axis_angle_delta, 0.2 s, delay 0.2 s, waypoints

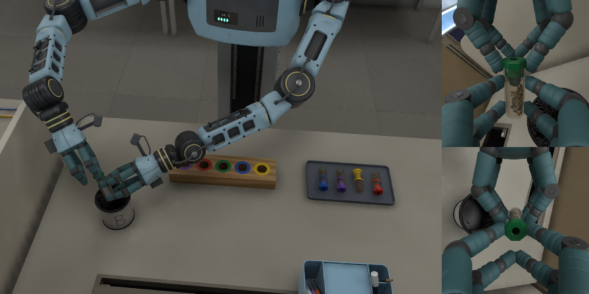R 615 -275 184, 42 52 -75, 70 34 63, 19, tips 19 -17 130, 19 18 131, -19 5 126, -19 -5 126. L 620 -234 155, 57 -79 -23, -70 -33 -63, 17, tips 19 15 130, 19 -18 132, -19 -17 132, -19 16 131. Base. Camera 1200 158 1052, -64 -13 -75, -20 98 0

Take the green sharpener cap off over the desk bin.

right position: -0.4 -0.6 1.0; rotation: -0.11 -0.08 -0.99 0.5; gripper: 0.4; thumb: 0.0 3.4 -2.2; index: 0.0 -4.9 -4.0; middle: 0.0 -3.4 -3.0; ring: 0.0 3.4 -3.0
left position: 0.0 0.1 0.0; rotation: 0.02 -0.84 -0.54 0.4; gripper: 0.2; thumb: 0.0 -3.5 -2.3; index: 0.0 5.1 -4.3; middle: 0.0 5.0 -4.3; ring: 0.0 -4.8 -4.1
base: 0.0 0.0 0.0
